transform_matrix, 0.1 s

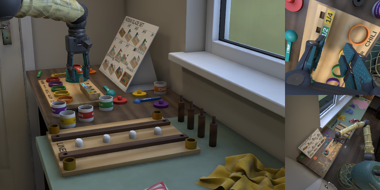R 621 -319 110, 0 1 -100, -99 11 0, 42. Base. Camera 89 -1734 497, 47 83 -30, 87 -50 0
matrix: -0.111 -0.994 0.002 0.621 -0.994 0.111 0.011 -0.319 -0.011 -0.001 -1.000 0.110; gripper: 0.042
base: 0.000 0.000 0.000

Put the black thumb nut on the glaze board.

matrix: -0.103 -0.995 -0.008 0.603 -0.995 0.103 0.005 -0.370 -0.004 0.009 -1.000 0.090
